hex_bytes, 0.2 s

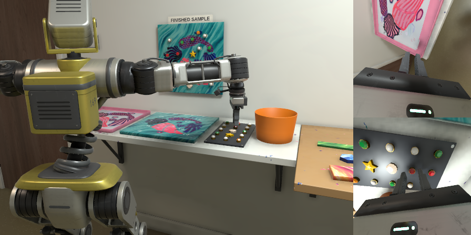R 256 376 1270, 0 100 0, 7 0 100, 30. L -570 285 1363, 24 82 52, -34 57 -75, 14. Base. Camera 416, -1 27 96, 100 2 0

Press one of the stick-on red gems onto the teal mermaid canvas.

7FF7FF867800800800B94800800800800800800DEB800800800
